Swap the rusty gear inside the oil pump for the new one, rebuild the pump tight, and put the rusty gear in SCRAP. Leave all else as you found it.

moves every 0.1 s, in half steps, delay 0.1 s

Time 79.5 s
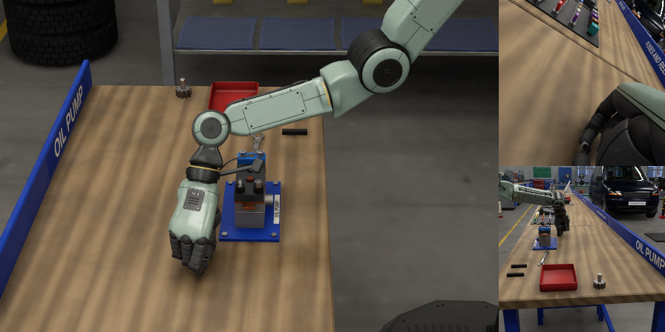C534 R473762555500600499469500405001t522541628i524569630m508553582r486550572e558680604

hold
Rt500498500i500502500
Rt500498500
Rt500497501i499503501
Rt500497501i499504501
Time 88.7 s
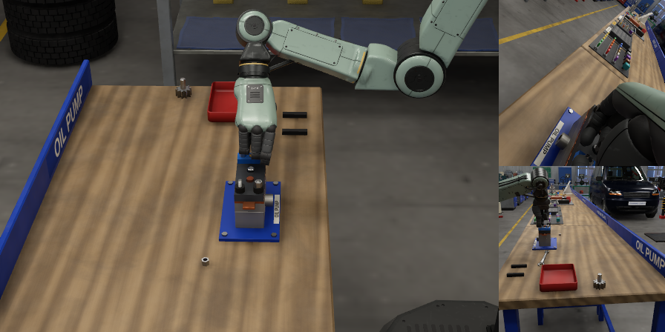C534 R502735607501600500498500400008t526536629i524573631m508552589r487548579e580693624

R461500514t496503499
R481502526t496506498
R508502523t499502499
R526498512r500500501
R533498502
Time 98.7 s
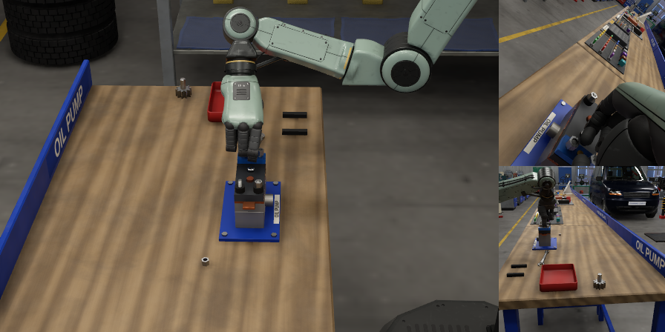C534 R498735611500600500498500400004t521540628i524573630m508552589r487548580e576691625

R533498502t501499501
R534500495i500497499
R517500483
R499500470
R474500478
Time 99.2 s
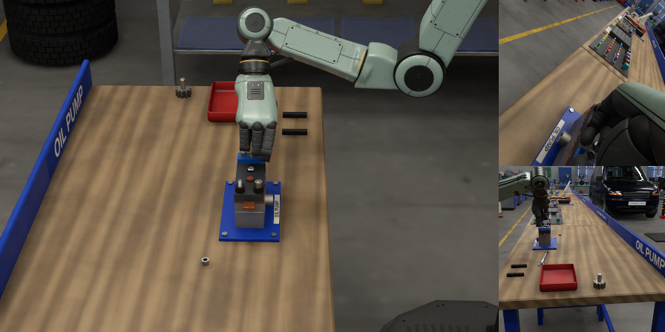C534 R503735608500600500498500400005t522539629i524574631m508552589r487548580e582694624

R456500496
R461500514t496504499
R482502524t497506498
R510500524t499502499
R528498513
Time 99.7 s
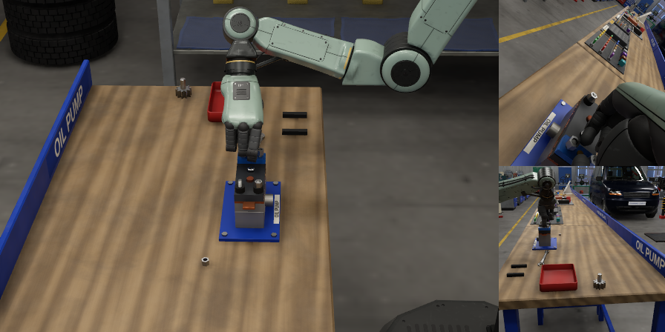C534 R498735611500600500498500400004t522540629i524574630m508552589r487548580e576691625

R533498502t500499500
R532500493
R517500483
R500502473
R474500478
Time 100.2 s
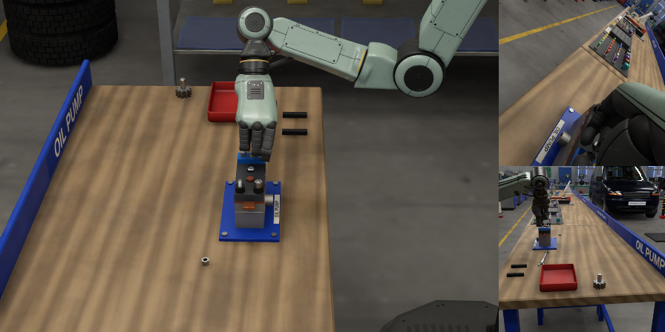C534 R503735607500600500498500400006t522538629i524574631m508552589r487548580e581694624

R456500493t500501500
R465500511
R487502525t499504498
R510500524t500501499
R527498514
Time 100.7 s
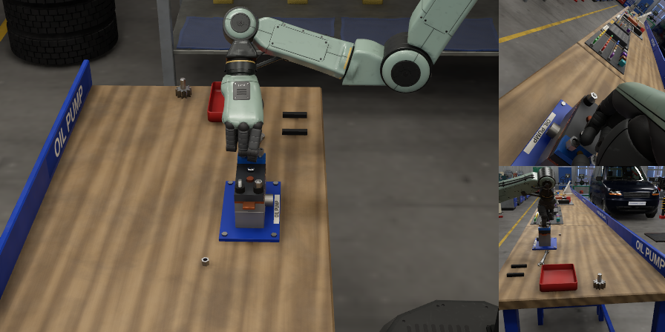C534 R498735611500600500498500400005t522539628i524574631m508552589r487548580e576691625

R533498502
R530502497
R511504491
R494504488
R484504491
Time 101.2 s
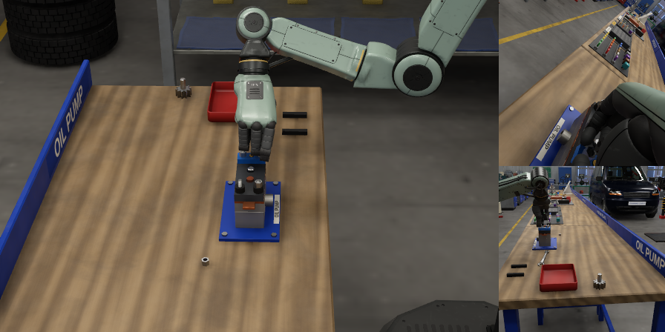C534 R502735609500600500498500400005t522539628i524574631m508552589r487548580e581693624

R482506497
R490504500
R497500500
hold
hold
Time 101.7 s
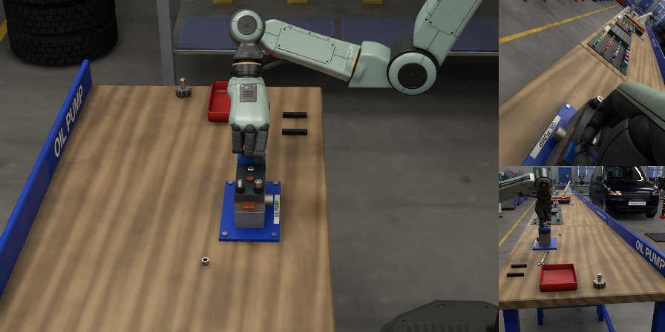C534 R500736609500600500498500400005t522539628i524574631m508552589r487548580e579692624

hold
Ri500498500
Rt500504500i500495500
R500500500
Ri501495500
Rt501500499i501498498r500500499
Rt501504497i501494496m500500497r500500497
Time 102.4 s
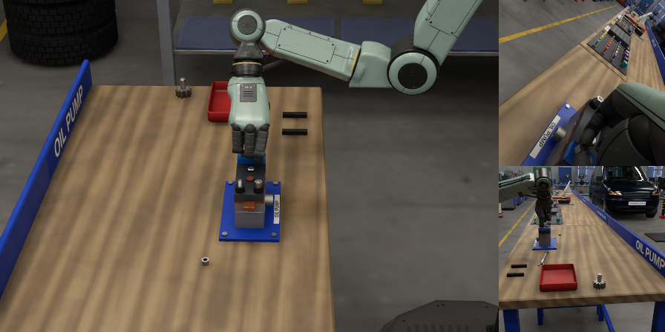C534 R500736609500600500498500400001t522542629i524570631m508552589r487548580e579692624

Rt501509495i501491494m500500496r500500496
Rt501510496r500500496
Rt501510496i501491496m500500496r500500496
R500498500500510500500i502491496m500500496r500500497
R501496498500520500500m500500496r500501497
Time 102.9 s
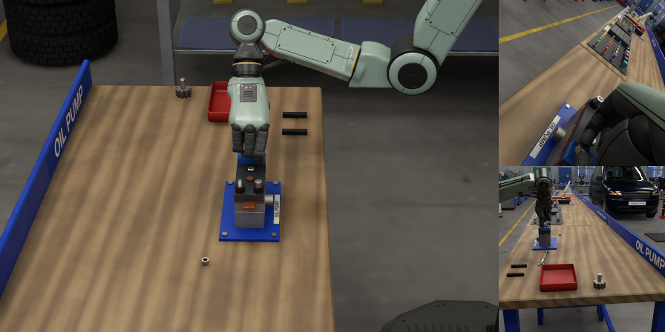C534 R500736609500600500497500400000t522543627i524569630m508552584r487548574e579693624

R501496498500514500500m500500496r500501497
R501496498
R501494498m501500496r500501497
R501492498
hold
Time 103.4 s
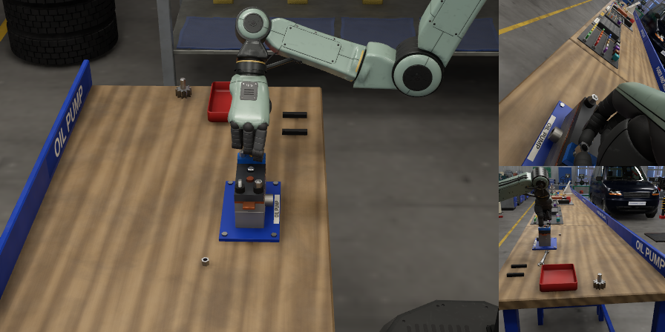C534 R500734609500600500489500401000t521543627i525569630m508553578r486550570e581693624

R500498500t503509496m500501498r500501498
hold
hold
R500490500t502507498i501493497m500501500r500501500
R499478502500502500500t501505499i500495498
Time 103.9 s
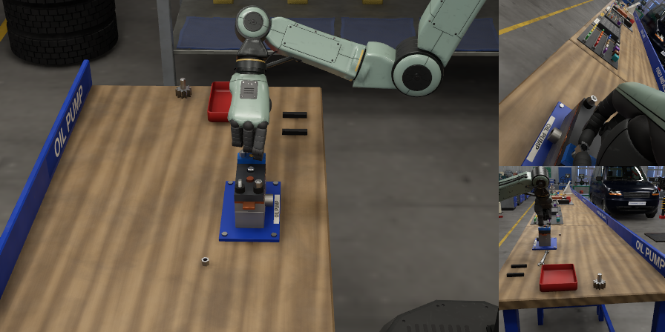C534 R500734609500600500489500401000t522543627i525569630m509553576r486551567e581693624

R486468505500508500500t501504499i500496498
R469466512500514500500t501503499i500497498
R445480522500526500500t501503499
R425496529500536500500t501502499m500500501
R414502534500540500500i500498499m500499502r500499501
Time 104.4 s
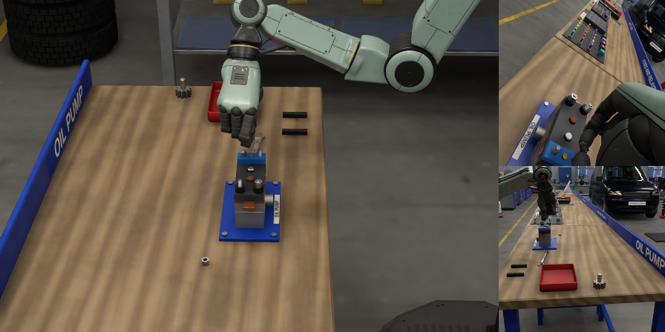C534 R491727612500600500474500403001t523542628i524570630m509554576r486552568e574690627

R411502537499540502500m500499503r500499502
R411502537500542503500t500502499r500499503
R410504536502544501500m500500502
R411508534502542501500m500500502r500499502
R417518534500538503500
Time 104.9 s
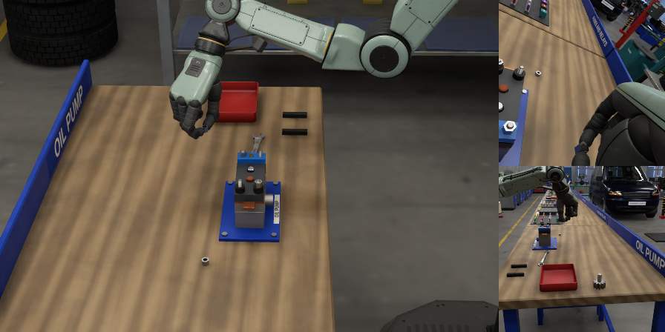C534 R466728622502600500439501421001t523541628i524570631m508553579r486551571e562683630

R442546525500528503500m500500502
R471576513502516504500
R490592503r500500501
R500594500
R503584500
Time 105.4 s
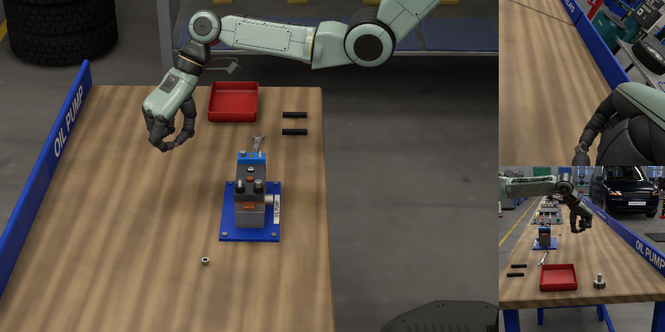C534 R455745626501600500426500433001t523541628i524570631m508553581r487550572e557680631

R502572501
R500554500
R502538501
R503524500
R500514500
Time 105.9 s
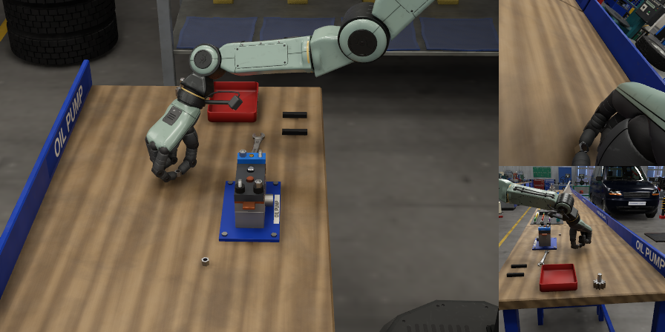C534 R456761627500600500426500433001t523541628i524570631m508553582r486550572e554678632

R500508500500500500500
hold
hold
Rt500501500i500499500
hold
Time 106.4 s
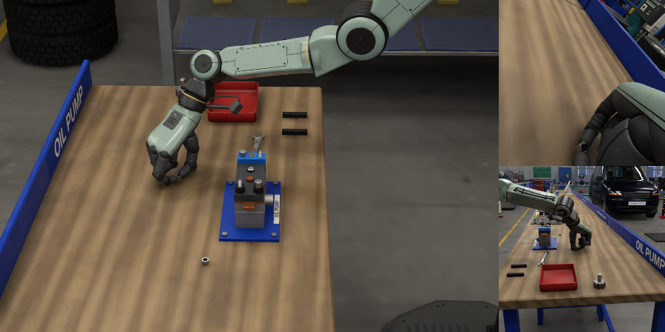C534 R456762627500600500426500433001t523541628i524570630m508553582r486550572e554677632

Rt500499500i500501500
hold
Rt500499500i500501500
Ri499502500
Rt500497500i499504501
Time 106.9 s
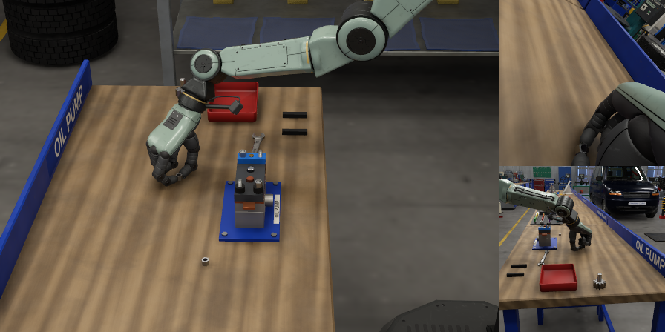C534 R456762627500600500426500433003t522540628i524570630m508553582r486550572e554677632

Rt500495500i499506500
Rt500495500i499506501
Rt500498500i499505501
R498500499
R498494499
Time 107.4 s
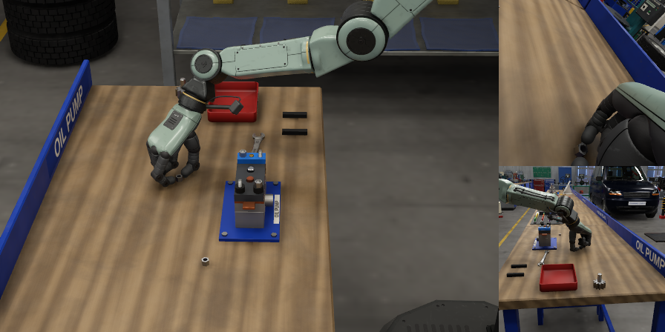C534 R456762627500600500426500433010t522535628i524576629m508553582r486550572e554677632

R500486500m499499508r500499507
R500474500t500502500i500498500m499499506r500499505
R500460500m500500502r500500502
R500442500t500501500i500499500m500500502r500500502
R500428500t500499500
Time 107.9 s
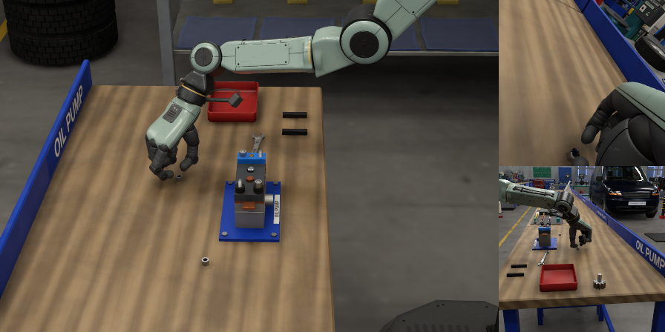C534 R456755626500600500426500433008t522537628i524576630m508552587r487549577e557680631

R500414500
R501408498
R511410495498502499500
R523420489498504499500
R548452478501508498500
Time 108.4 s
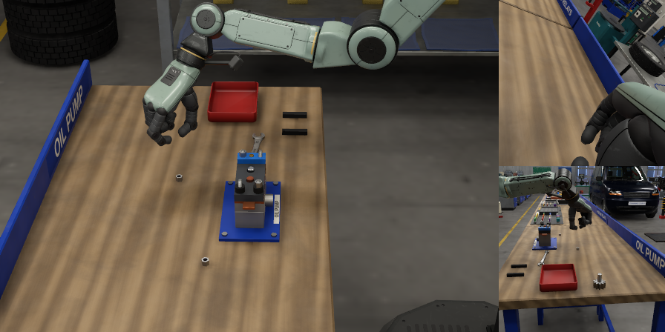C534 R457731626499600500425499434009t522536628i523577630m508552589r487549579e561683630

R573482467501512498500
R585498458498512499500
R588502457498514499500
R588506460500514497500
R584508462500514497500
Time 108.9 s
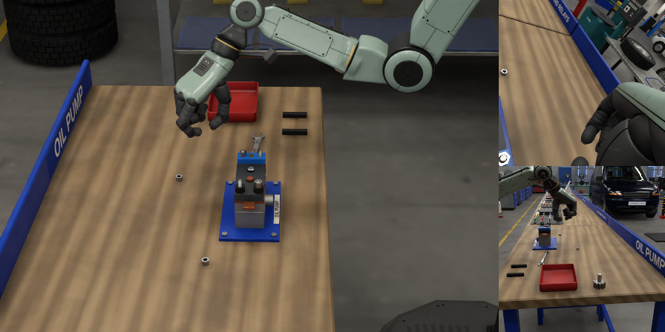C534 R478727616499600500418499443010t522536628i523577630m508552589r487549579e584695623

R567518469498510499500
R546530477498506499500
R525534489501504498500
R508530496
R500522500
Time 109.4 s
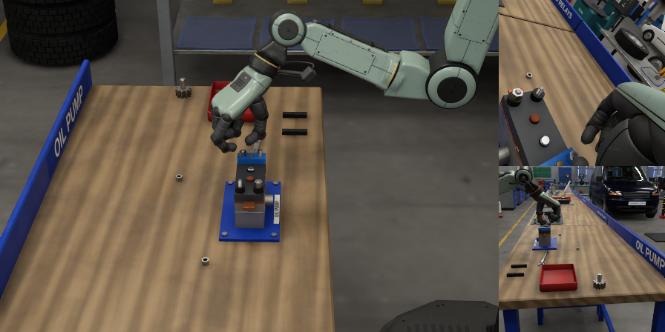C534 R492733610500600500413500450010t522536628i523577630m508552589r487549579e598698620

R500516500
R500510500
hold
hold
hold
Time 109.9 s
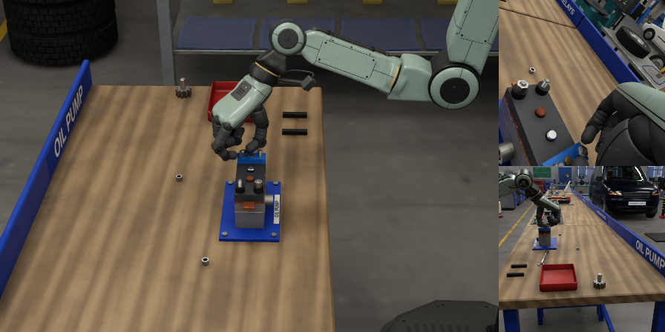C534 R491736610500600500414500450010t522536628i523577630m508552589r487549579e598698620

hold
R500498500
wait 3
Rt500503500i500497500
Rt500504500i501495500
hold
Rt500500501i501495500
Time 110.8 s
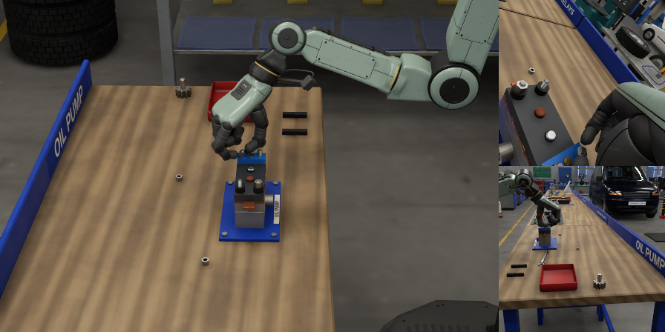C534 R491736610500600500414500450006t522538628i524574631m508552589r487549579e598698620

R501500498t500497500i500495500
Ri500495500
R500500500i500495500
Rt500501500i500499499
Rt501505498i501496497m500500498r500500498
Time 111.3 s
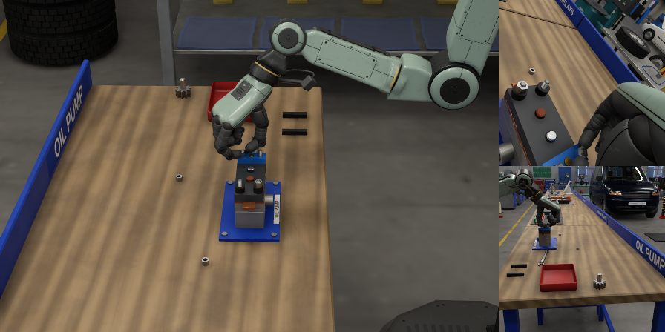C534 R491736610500600500414500450005t522536628i524567631m508552589r487549579e598698620

Rt501509496i502493495m500500496r500500496
Rt501511495i502490494
Rt501509497m500500496r500500497
R501498498500486500500t501510497i502489495m500500496r500500497
R501498498498460499500m500500496r500500497
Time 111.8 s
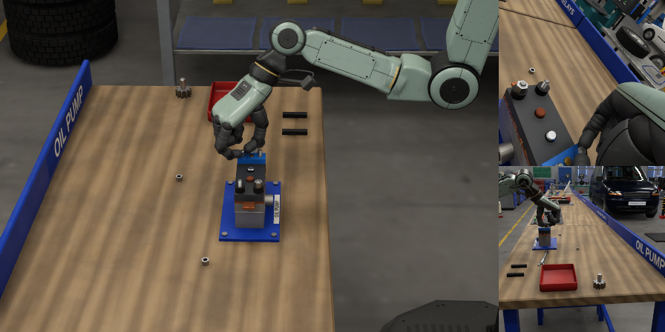C534 R491736610500600501414500448001t523540627i525567630m508552584r487549575e597698620

R501500498498440499500t501511496i502488494m500500496r500501497
R500500497500434500500m500500496r500501497
R500500497500434500500
R500500500500434500500m500501497r500501497
R500500500500432500500
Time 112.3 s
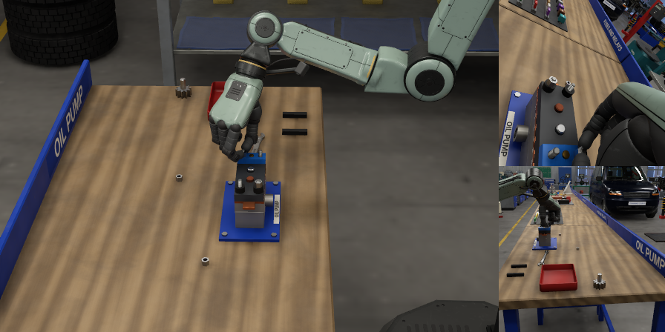C534 R491736609500600500456500410000t522540628i525567631m508552578r487550570e582694624

R500502497500432497500
R500500500500446497500m500501499r500501499
R500500500500474500500
hold
hold
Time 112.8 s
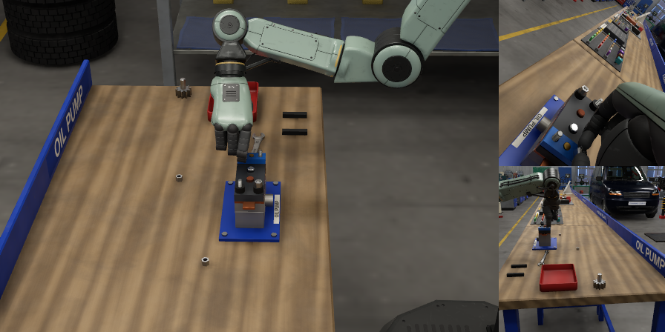C534 R491735609500600500499500400001t523540628i525567631m508554576r486551568e571689625

hold
hold
R498502503t501506498i502493496
R493500503t500501500i500499500
R486500502t500499500i500501500
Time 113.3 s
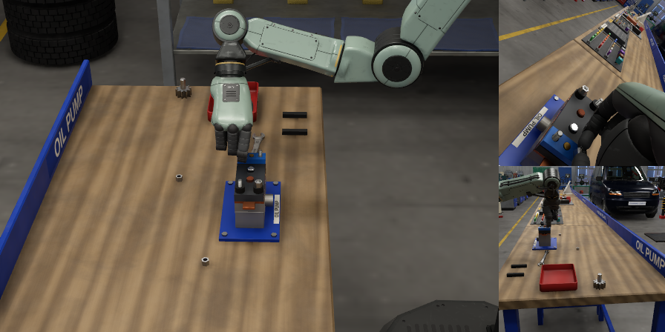C534 R491735609500600500499500400001t523540628i525567631m508554576r486552568e570689625

R480500503
R483500510t500499500
R495500514t500498500i500501500
R512500511t500497500i499505500m500499504r500499503
R525500506i499506499m500499506r500498505
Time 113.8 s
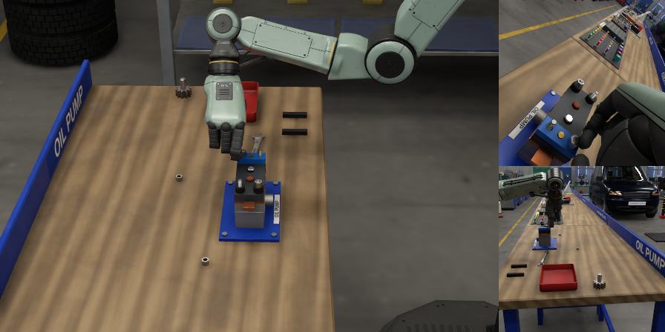C534 R489735611500600500498500400006t523538628i524571632m508554577r487551568e568687627

R534500500t499500500
R535500493i500500498m500500502
R520500482t500502500i501498498
R501500471i500498499m500500501r500500501
R475500477i500498500m500499504r500499504
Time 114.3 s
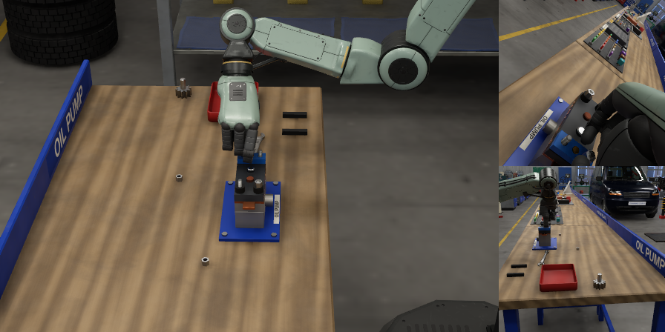C534 R495735608500600500498500400006t522539628i524575630m508553582r487550573e574690625

R455500494m500499506r500499505
R461500514t495502500m500499504
R480502525t494505499m500500502
R508502523m500501501r500500501
R526498512m500501502r500500501
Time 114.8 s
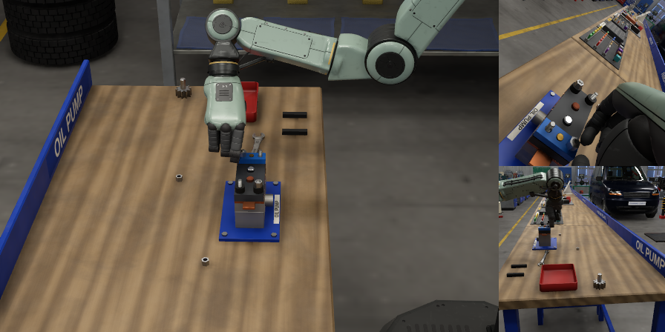C534 R489736611500600500498500400005t522539629i524574630m508552587r487549578e568688626

R533498502t501500500r500500502
R532500496r500500501
R517500483i501496499
R499500470
R475500477i500499500m500500501
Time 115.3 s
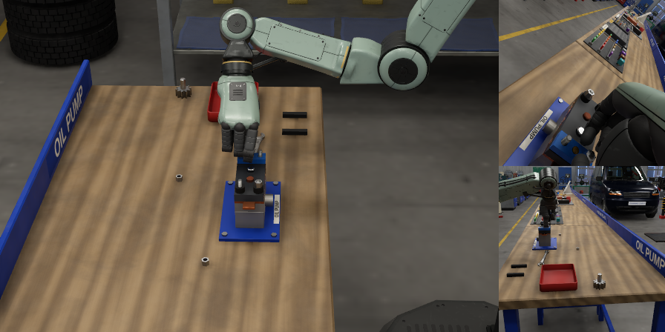C534 R495735609500600500498500400005t523539629i524573631m508553589r487548579e574690625

R456500496i500501500
R461500514t495502499
R480502525t494505498
R506502522t498502499
R526498512t500501500
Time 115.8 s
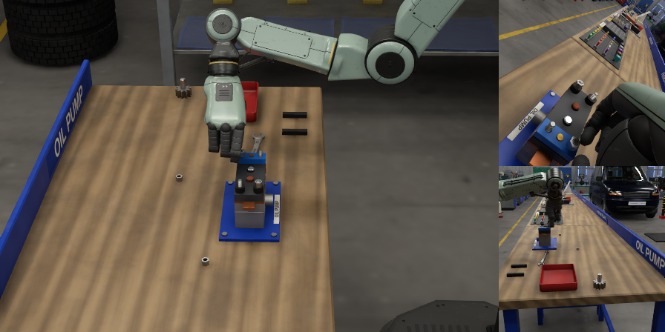C534 R489736611500600500498500400005t521539628i524574631m508553589r487548579e568687626

R535496503t501500500
R532500496i500497499
R517502483
R498500469
R473500476r500500501
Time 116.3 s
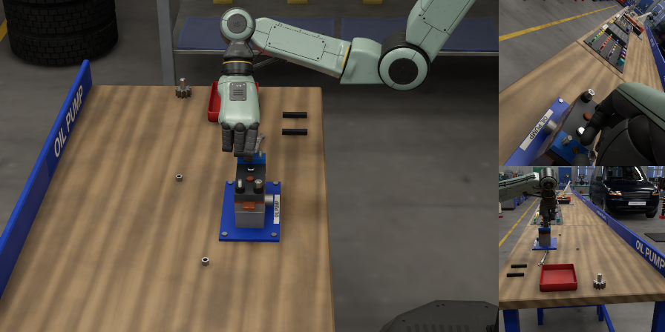C534 R494735608500600500499500400005t522539629i524574631m508553589r487548579e574690625

R456500496
R461500514
R480502525t495505498
R508502523
R528498513
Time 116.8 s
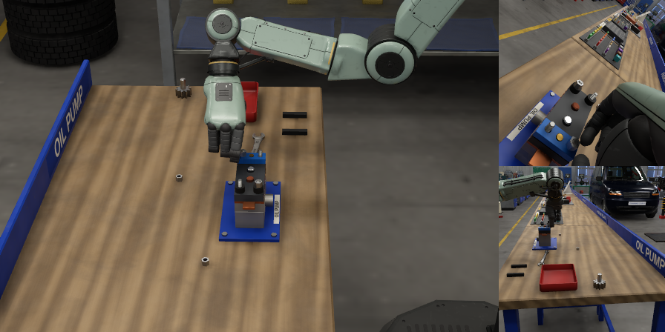C534 R489736611500600500499500400004t522540628i524574631m508553589r487548580e568688626

R533496502t501500501
R531500495t501499501
R517502483
R499500470
R475500477
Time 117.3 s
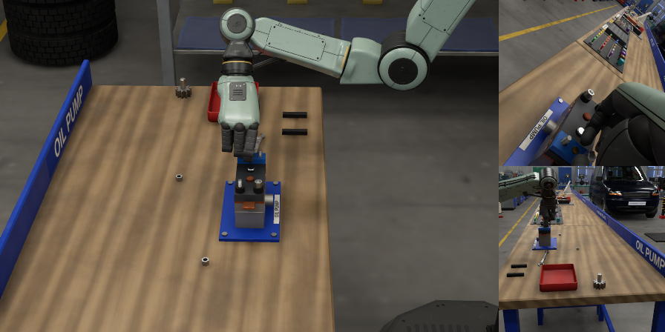C534 R494735608500600500499500400005t523539629i524574631m508553589r487548580e574690625

R456500496
R461500514t496503499
R480500525t495506498
R495500521t499502499
hold
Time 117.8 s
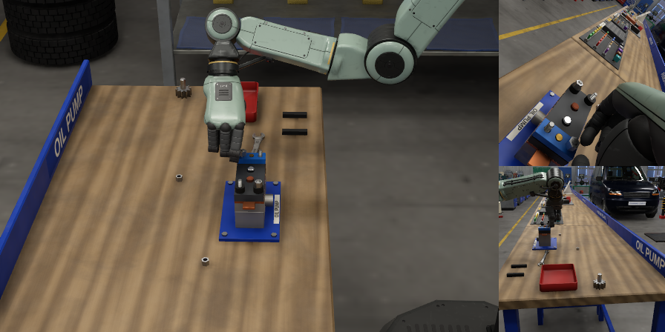C534 R488735611500600500499500400004t521540629i524574631m508553589r487548580e567687626

hold
hold
R512502501
R525502503
R532500501
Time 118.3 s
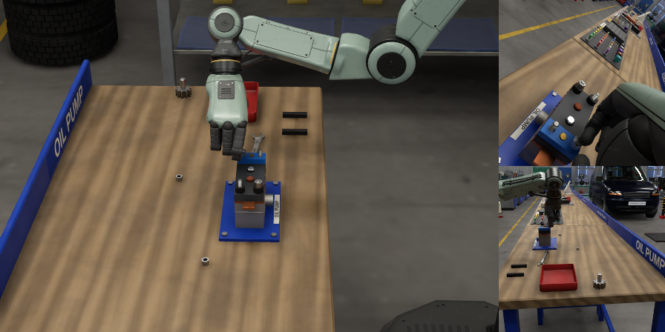C534 R490735611500600500498500400006t522539629i523575631m508553590r487548580e570688626

R532498496
R520500482
R501500471
R474500478
R455500494
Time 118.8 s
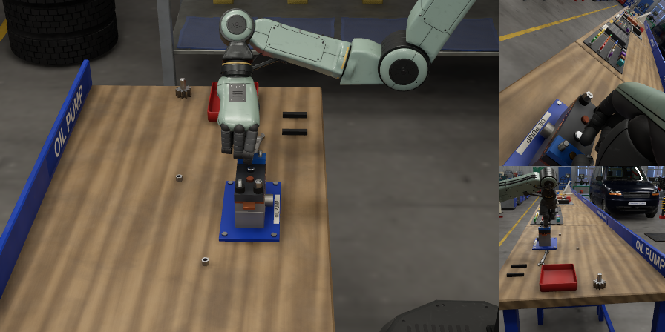C534 R493735607500600500499500400007t526537629i524574631m508553589r487548580e572690625

R461500514
R478502526t494505498
R506502522t499502499
R526498512
R535498503t501500500
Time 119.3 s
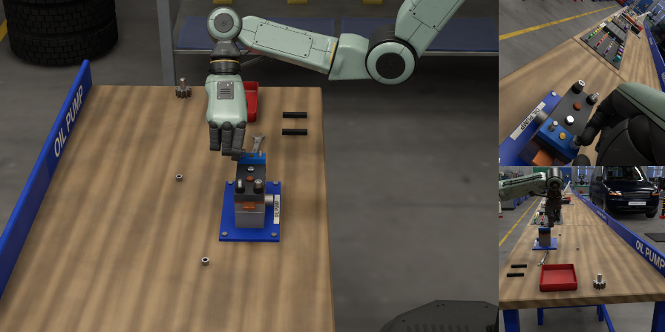C534 R490735611500600500499500400006t522540628i523576631m508553590r487548580e570688626

R532500496
R517500483
R497500470
R475500477
R457500494
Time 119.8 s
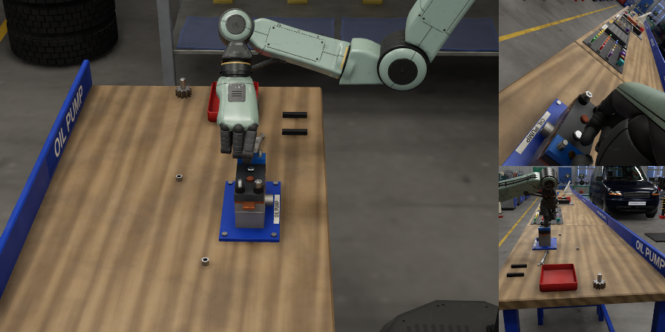C534 R493735607500600500499500400008t526537629i524574631m508553589r487548580e572689625

R461500514
R481502526t495505498
R508502523
R526498512t500501500
R533498502t501499501
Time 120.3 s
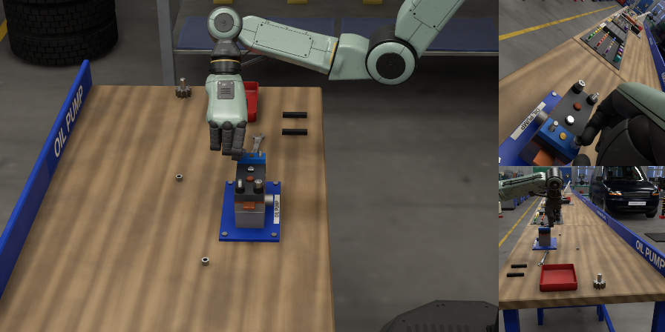C534 R490735611500600500498500400005t521540628i523576632m508553590r487548580e570688626

R532500496
R517500483
R499500470
R475500477
R457500494
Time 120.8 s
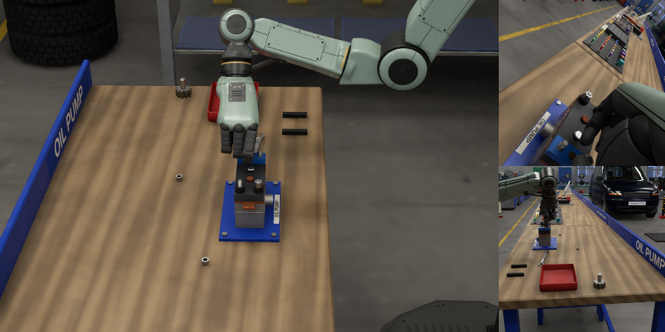C534 R493735607500600500499500400008t526536630i524574631m508553589r487548580e572689625

R461500514t496503499
R481502526t495506498
R508502523t499503499
R526498512t500500499
R533498502t501499500
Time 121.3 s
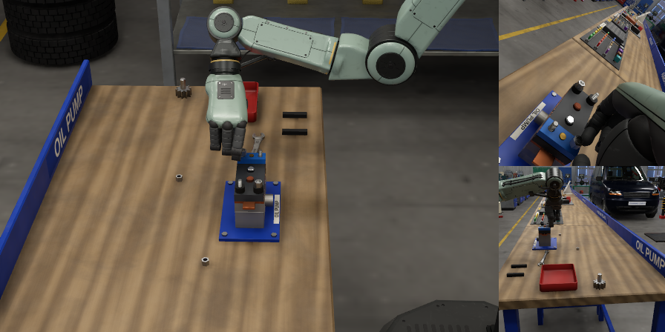C534 R490735611500600500498500400005t522540628i523576632m508553590r487548580e570688626

R532500496
R517500483
R499500470
R475500477
R456500496
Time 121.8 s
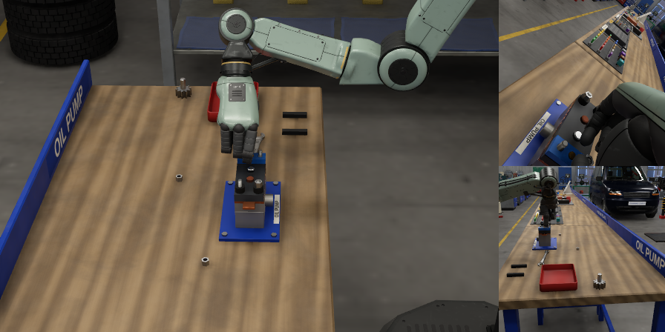C534 R494735607500600500499500400007t524537629i524574631m508553590r487548580e573690625

R461500514t496503499
R480502525t495505498
R508500523
R526498512
R533498502t501500500
